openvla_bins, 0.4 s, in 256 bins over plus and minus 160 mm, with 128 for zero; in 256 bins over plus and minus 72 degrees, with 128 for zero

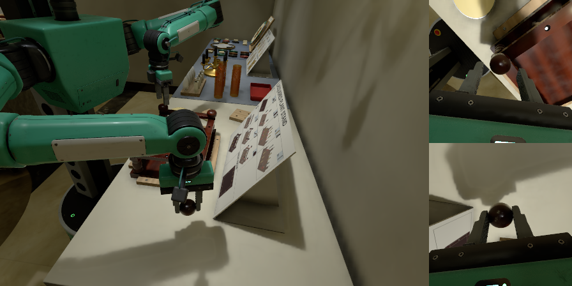R -64 151 520, -5 81 58, -98 6 -17, 38. L -205 -175 857, -5 81 59, 58 51 -64, 56. Base. Camera 514, 5 -81 -58

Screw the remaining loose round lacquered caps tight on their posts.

135 89 152 131 77 92 66 128 128 128 128 128 128 130 128 128 128
